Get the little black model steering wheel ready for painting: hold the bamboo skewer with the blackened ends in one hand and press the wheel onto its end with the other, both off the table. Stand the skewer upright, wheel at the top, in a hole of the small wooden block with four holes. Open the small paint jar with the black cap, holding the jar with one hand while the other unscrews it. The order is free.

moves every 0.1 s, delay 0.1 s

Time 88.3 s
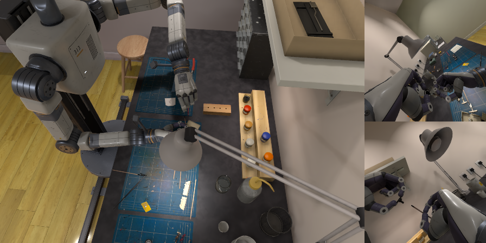C556 R506693375586495551545458421000t518539606i520552607m506545563r490542556l478542551e375723372 L503676382517590460492541591006t518470607i518442608m506456567r491458560l479460554e487630504

R500499503
R500499501
hold
hold
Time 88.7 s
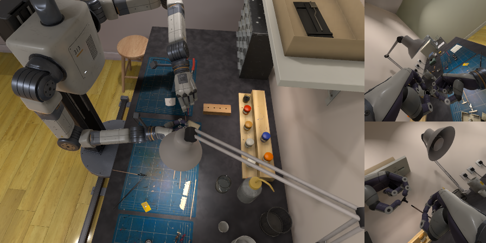C556 R506692377586495551545458421000t518539606i520552607m506545563r490543556l478542551e375723375 L503676381517590460492541591006t518470607i518442608m506456567r491458560l479460554e487630504

R500498500500496499500
R500496501500493498500
R500496500499492498500
R500497500500493498500
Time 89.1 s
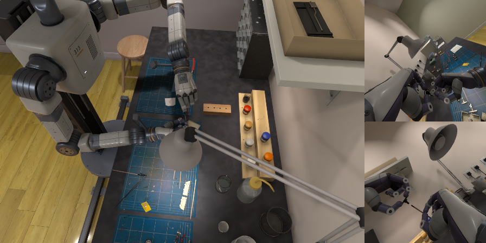C556 R506690378582494557549457424000t518539606i520552607m506545563r490543556l478542551e376722369 L503676382517590460492541591006t518470607i518442608m506456567r491458560l479460554e487630504

R500498500500495499500 Lt498498498
R499499501
hold
R500500500
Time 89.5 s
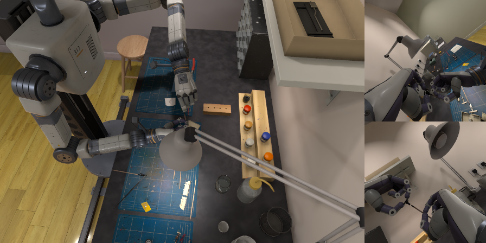C556 R506690378579493561553457427000t518539606i520552607m506545563r490543556l478542551e376721360 L503676382517590460492541591006t517470607i518442608m506456567r491458560l479460554e487630504

hold
R500499500500501500500
R500498501
hold
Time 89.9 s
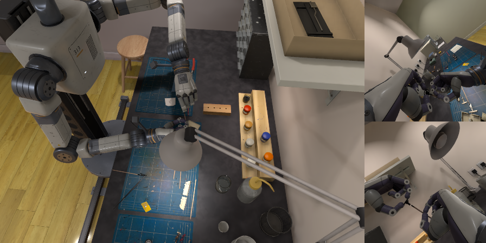C556 R506689378579493561552457427000t518539606i520552607m506545563r490543556l478542551e376721360 L503676381517590460492541591006t517470607i518442608m506456567r491458560l479460554e487630504

hold
hold
R500500500500501499500
R500499501
R500500501500501500500
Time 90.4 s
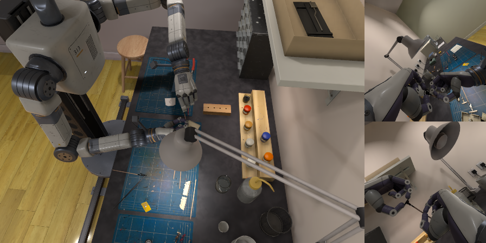C556 R506689378579493560552456426000t518539606i520552607m506545563r490543556l478542551e376721362 L503676381517590460492541591006t517470607i518442608m506456567r491458560l479460554e487630504

hold
hold
hold
R500500500500501499500
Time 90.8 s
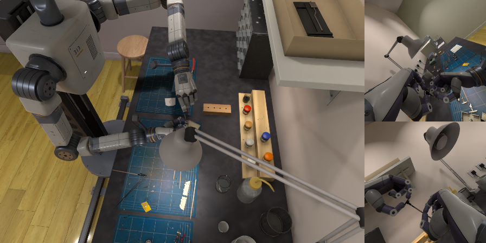C556 R506689378580493560551456426000t518539606i520552607m506545563r490543556l478542551e376722363 L503676381517590460492541591006t517470607i518442608m506456567r491458560l479460554e487630504

hold
hold
R500500500501501500500
hold
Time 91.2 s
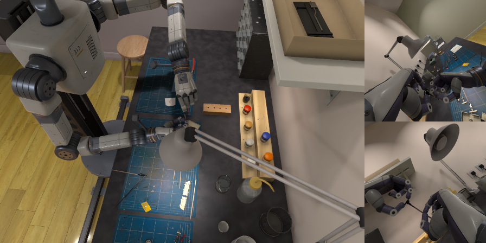C556 R506689378581492559550456425000t518539606i520552607m506545563r490543556l478542551e376722364 L503676382517590460492541591006t517470607i518442608m506456567r491458560l479460554e487630504

R500500500500501500500
hold
R500500500 Lt500498498i501506497
hold
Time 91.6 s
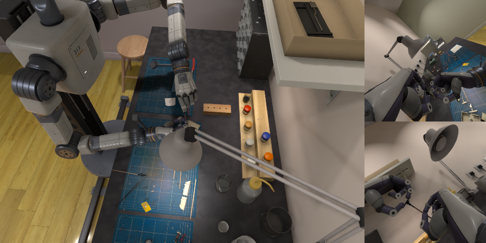C556 R506689378581492558549456425000t518539606i520552607m506545563r490543556l478542551e376722365 L503676382517590460492541591006t517470607i518442608m506456567r491458560l479460554e487630504

hold
R500498501
R499497501
hold
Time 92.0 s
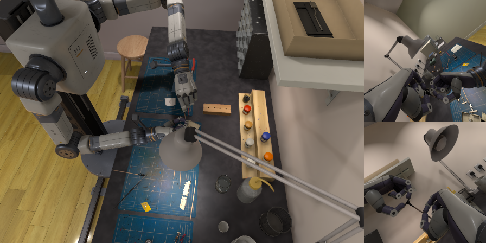C556 R506688378581492558549456425000t518539606i520552607m506545563r490543556l478542551e376722366 L503676381517590460492541591006t517470607i518442608m506456567r491458560l479460554e487630504

R500499500
hold
Rt502505497i501494496
hold
R500499501501503499500
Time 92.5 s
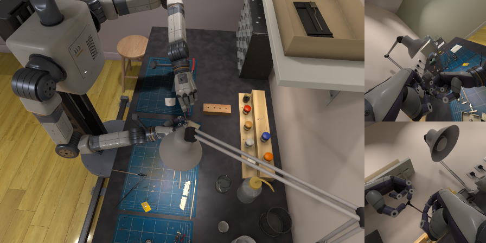C556 R506688378581492558549456425000t518539606i520552607m506545563r490543556l478542551e376722366 L503676381517590460492541591006t517470607i518442608m506456567r491458560l479460554e487630504

R499498501501505498500
R499498502
R499497501
R500497501
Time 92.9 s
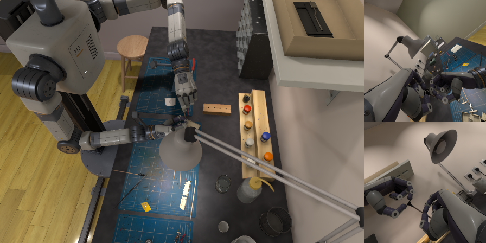C556 R506687379584490554545456422000t518539606i520552607m506545563r490543556l478542551e376723371 L503676382517590460492542591006t517470607i518442608m506456567r491458560l479460554e487630504

hold
R500498501
hold
hold
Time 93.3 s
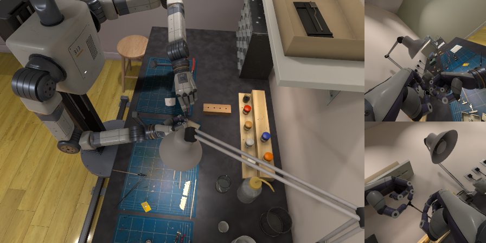C556 R506687379584490554545456422000t518538606i520552607m506545563r490543556l478542551e376723372 L503675382517590460492542591006t517470607i518442608m506456567r491458560l479460554e487630504

R500499500500501500500
hold
hold
hold
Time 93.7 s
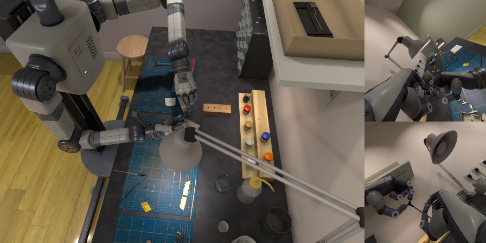C556 R506687379584490553544456422000t518538606i520552607m506545563r490543556l478542551e376723373 L503675382517590460492542591006t517470607i518442608m506456567r491458560l479460554e487630504

R500501500 Lt501498499i501504498
Lt500499500i500501500
Lt500501500i500499500
Lt499504501i499497500
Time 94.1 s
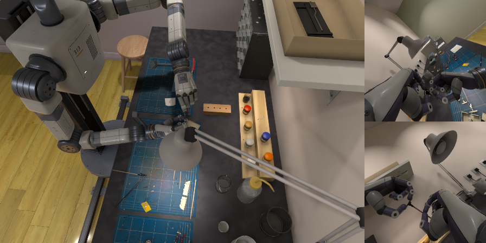C556 R506687379584490553544456422000t518538606i520552607m506545563r490543556l478542551e376723372 L503676382517590460492542591006t517470607i518442608m506456567r491458560l479460554e487630504

Lt499506501i499495500
Lt499509499i499488500m500501503r500500502l500500502
Lt500504499m500501505r500501504l500501504
Lt500500499m500500506r500501505
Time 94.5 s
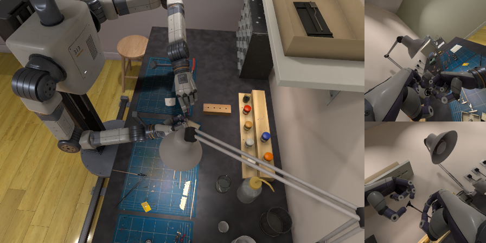C556 R506687379584490553544456422000t519538606i520552607m506545563r490543556l478542551e376723373 L503676381517590460492541591017t516478607i517434608m506456568r491458561l479460555e487630504

Lt501498500m500500504r500502503l500501503
Lr499500502
Lm500500501l500500501
Lm500500501r500500501l500500501
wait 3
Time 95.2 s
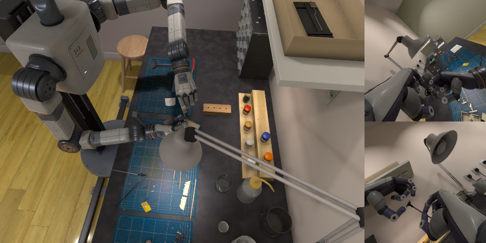C556 R506687379584490553544456422000t519538606i520552607m506545563r490543556l478542551e376723373 L503676381517590460492541591018t517476607i517429608m506457574r490460566l479461559e487630504

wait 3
L499497501
L499494503
L498491508500499501500
L498489515500498501500
L498489525501496501500
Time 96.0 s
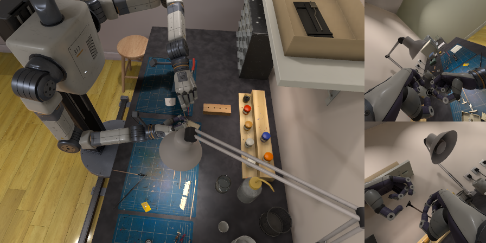C556 R506687379584490553544456422000t519538606i520552607m506545563r490543556l478542551e376723373 L503674383517590460492541591018t517476607i517429608m506457574r490460566l479461559e487629505

L499489535501494502500
L499491545501492503500e485494542
L500495550502491503500e482495543
L504501550502491503500e480499542
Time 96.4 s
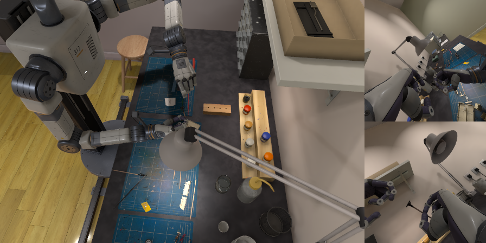C556 R506687379584490553544456422000t519538606i520552607m506545563r490543556l478542551e376723373 L502669400518591463481540590018t517476607i517429608m506457574r490460566l479461559e480626523

L508506549502490503500e479502539
R503500503501498501500 L512513546503490503500
R507499508502497502500 L516518544503490503500
R513499515502494503500 L519523543502490504500
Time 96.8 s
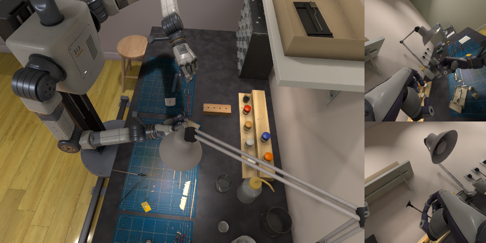C556 R506687379583490554545457422000t519538606i520552607m506545563r490543556l478542551e376723372 L505671418519593468468537587018t517476607i517429608m506457574r490460566l479461559e474628536

R518499521503491505500 L521524543502490504500
R524499527505489507500 L522525544503489503500
R527499531506487508500 L521524543503490503500
R528498533506486508500 L520524542502490503500e483505517
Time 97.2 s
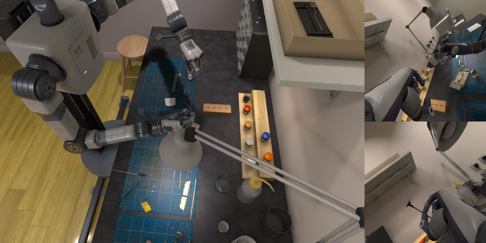C556 R513687388577492563557464426000t519538606i520552607m506545563r490543556l478542551e384723372 L513682437519595474454532583018t517476607i517429608m506457574r490460566l479461559e465633546

R529498534506486508500 L521525541502490503500
R529498534506486508500 L523525534502490502500
R529498534505486509500 L526527527502490503500
R529499533505486509500 L529527513502491503500
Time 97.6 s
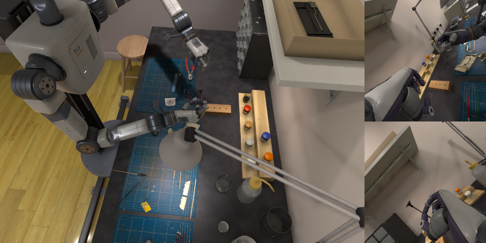C556 R526686405561494579576480439000t519538606i520552607m506545563r490543556l478542551e403719370 L523693455518596480439527575018t517476607i517429608m506457574r490460566l479461559e459636552

R529499533506486508500 L532529502502492502500
R528501531506487508500 L534529491502493501500
R525502529505488507500 L535530486501493501500e526510471
R520505523503490506500 L533527485501494501500e525511469
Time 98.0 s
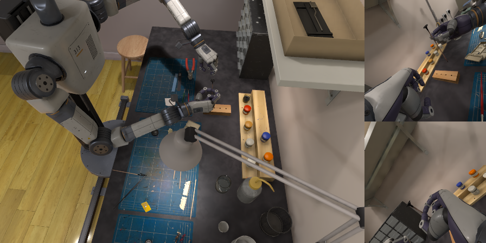C556 R536686418547494588588492452000t519538606i520552607m506545563r490543556l478542551e416714366 L535704456517597484431523569018t517476607i517429608m506457574r490460566l479461559e465640546

R514510515502493504500 L528522488501495501500
R508511508501496502500 L519516491501496501500
R503513503 L512510494
R501510500500500501500 L506504497
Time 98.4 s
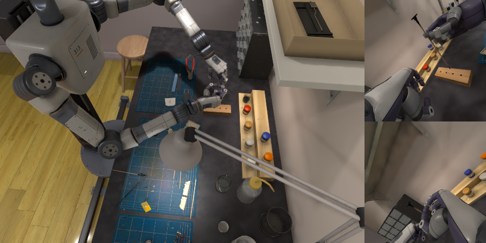C556 R542689426538493592593499462000t519538606i520552607m506545563r490543556l478542551e427705358 L546714452515598486426521564018t517476607i517429608m506457574r490460566l479461559e474644536

R500507500
R500503500
hold
hold
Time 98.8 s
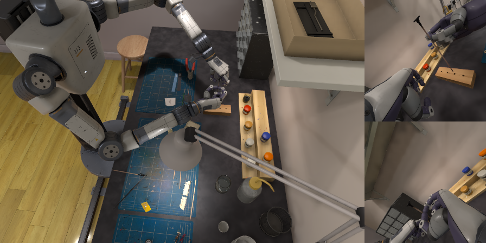C556 R542692426538493592593500462000t519538606i520552607m506545563r490543556l478542551e428704356 L548715451516598486426521563018t517476607i517429608m506457574r490460566l479461559e475644534

hold
R500501500
R500502501
R500504501
R500506500
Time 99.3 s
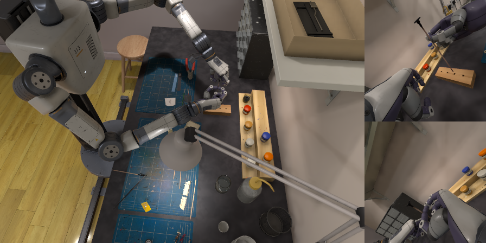C556 R542693426538493592593500462000t519538606i520552607m506545563r490543556l478542551e428704355 L548715451516598486426521563018t517476607i517429608m506457574r490460566l479461559e475644534

R500506500
R500505500
R500505500
R500505500
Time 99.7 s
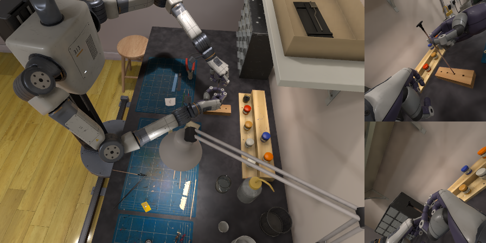C556 R542695426538493592593500462000t519538606i520552607m506545563r490543556l478542551e429702352 L548715451516598486426521563018t517476607i517429608m506457574r490460566l479461559e475644534

R500504500
hold
R500501500
hold
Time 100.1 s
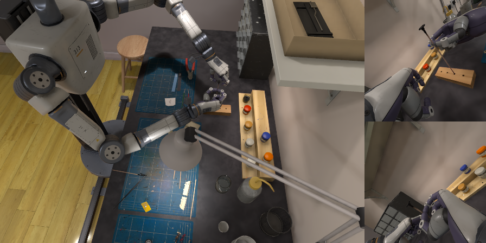C556 R542696426538493592593500462000t519538606i520552607m506545563r490543556l478542551e431700351 L548715451516598486426521563018t517476607i517429608m506457574r490460566l479461559e475644534

hold
R500501501
R500502501499500500500
R500503502498500500500
R501505503498500500500
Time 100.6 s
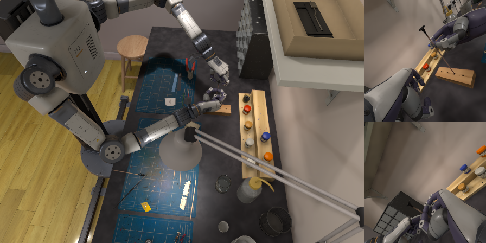C556 R542697426538494592593500462000t519538606i520552607m506545563r490543556l478542551e431700351 L548715451516598486426521563018t517476607i517429608m506457574r490460566l479461559e475644534

R501506504497500501500
R501506504496500501500
R500507504497500501500
R501505502498500500500
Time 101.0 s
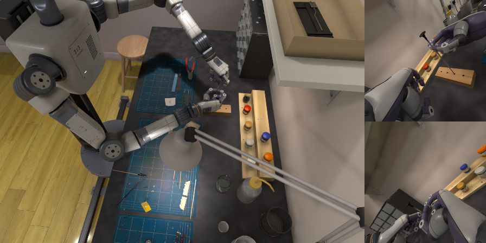C556 R542700428538499593593499462000t519538606i520552607m506545563r490543556l478542551e430702354 L548715451516598486426521563018t517476607i517429608m506457574r490460566l479461559e475644534

R501504502498500500500
R500502501
R499502501
R500500500
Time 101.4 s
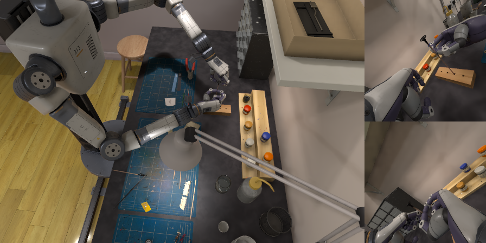C556 R543701428538501593593498462000t519538606i520552607m506545563r490543556l478542551e429703356 L548715451516598486426521563018t517476607i517429608m506457574r490460566l479461559e475644534

hold
hold
Rt501503499i500497498
Rt499500500i500499500
Rt500498500i500502500
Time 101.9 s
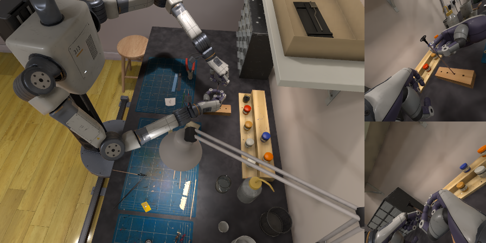C556 R543701428538501593593498462000t519538606i520552607m506545563r490543556l478542551e430703355 L548715451516598486426521563018t517476607i517429608m506457574r490460566l479461559e475644534

Rt500495500i500505500
Rt500490500i499513500m500499503r500499502l500499501
Rt499487500i498516500m500499507r500500504l501497503
Ri498513500m500498508r500499504l500499504
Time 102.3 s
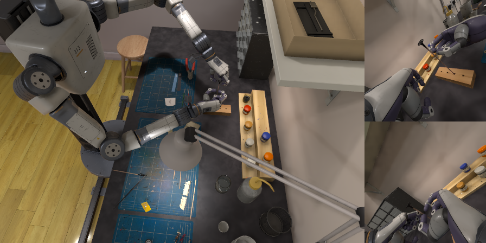C556 R543701429538501593593498462006t518532606i520560607m506544565r490542557l478541551e430703355 L548715451516598486426521563018t517476607i517429608m506457574r490460566l479461559e475644534

Ri498507500m500499507r500497504l501499503
Rt499498500r500497504l501499506
Rm500500503r500499505
hold
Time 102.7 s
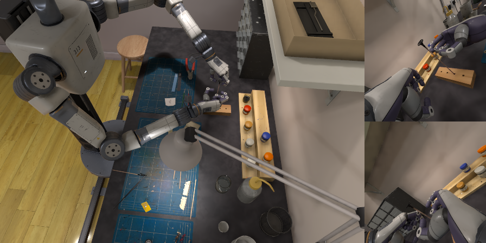C556 R543701429538501593593498462018t517524606i518570607m506543573r490540563l479539557e430703355 L548715451516598486426521563018t517476607i517429608m506457574r490460566l479461559e475644534

Ri499500500r500500502
Rr500500501
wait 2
R499500498t499492501i499508500
R498499495
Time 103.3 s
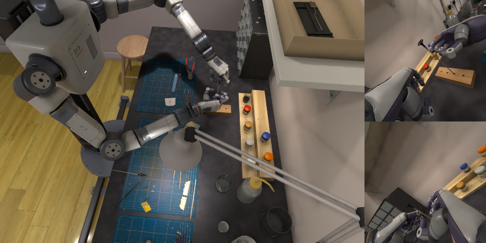C556 R543701428538501593593498462018t517524606i517570607m506543574r490540566l479539559e430703355 L548715451516598486426521563018t517476607i517429608m506457574r490460566l479461559e475644534

R496499490
R494498485
R491498481
R490497477
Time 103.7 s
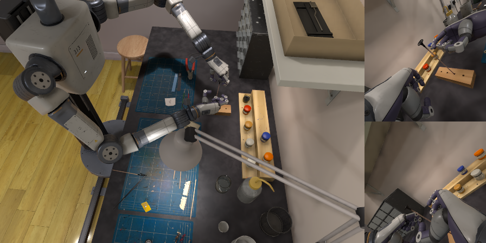C556 R541701424538501593593498462029t516516607i516578607m506543574r490540566l479539559e428703352 L548715451516598486426521563018t517476607i517429608m506457574r490460566l479461559e475644534

R489497476
R490496476
R491497480
R493497483
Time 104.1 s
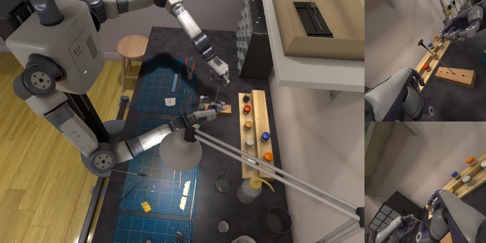C556 R537699414538501593593498462030t516516607i516578607m506543574r490540566l479539559e424701342 L548715451516598486426521563018t517476607i517429608m506457574r490460566l479461559e475644534

R495498488
R497499492
hold
R499499500
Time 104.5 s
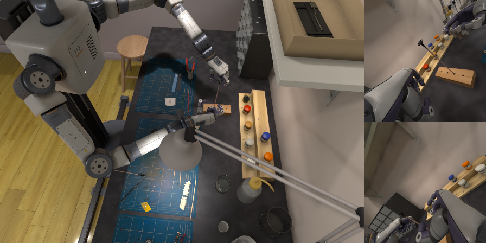C556 R535699409538501593593498462030t516516607i516578607m506543574r490540566l479539559e423697334 L548715451516598486426521563018t517476607i517429608m506457574r490460566l479461559e475644534

hold
hold
hold
hold
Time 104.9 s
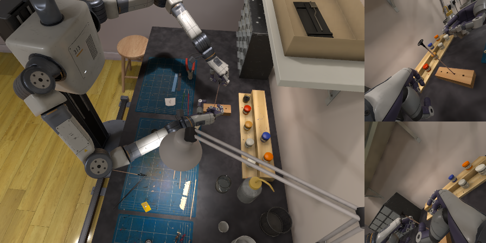C556 R534699409538501593593498462030t516516607i516578607m506543574r490540566l479539559e422697334 L548715451516598486426521563018t517476607i517429608m506457574r490460566l479461559e475644534

hold
hold
hold
hold
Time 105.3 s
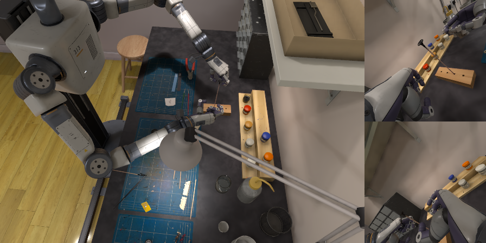C556 R534699409538501593593498462030t516516607i516578607m506543574r490540566l479539559e423697334 L548715451516598486426521563018t517476607i517429608m506457574r490460566l479461559e475644534

hold
hold
hold
hold
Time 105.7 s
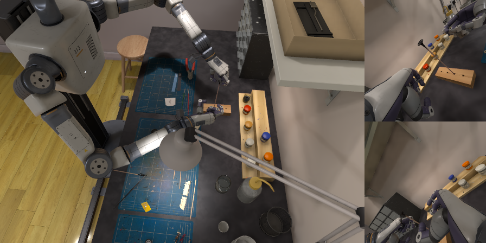C556 R534699409538501593593498462030t516516607i516578607m506543574r490540566l479539559e423697334 L548715451516598486426521563018t517476607i517429608m506457574r490460566l479461559e475644534

done
